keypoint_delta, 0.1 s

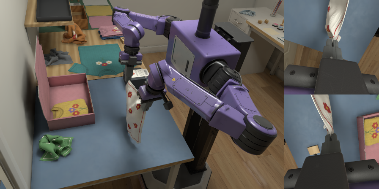R -18 654 883, -7 96 -29, -96 -14 -25, 2. L 59 654 699, -18 96 22, 90 7 44, 2. Base. Camera 896, 5 64 76, 100 -7 0

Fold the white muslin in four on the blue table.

R509474506507499496499498492 L500475490499498503488495506 B500500500
